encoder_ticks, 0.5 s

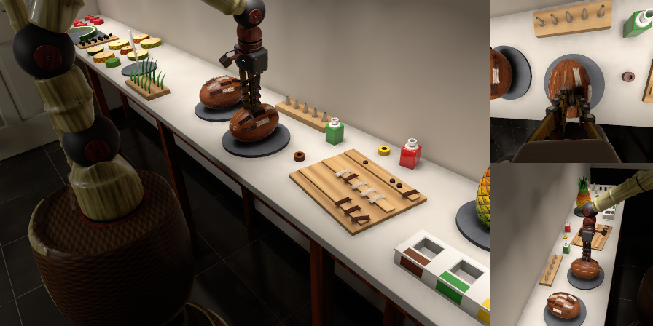R joints -4 -7 29 105 12 52 -12, 490 82 986, 2 17 -99, 16 -97 -16, 18. Torso joints 129. Base. Camera 48 -921 1510, 30 77 -55, 90 -43 -11
1999,1971,2375,3238,2188,2641,1906,18,129,0,0,2048

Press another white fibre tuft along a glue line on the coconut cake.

1995,1967,2368,3233,2213,2659,1899,18,129,0,0,2048
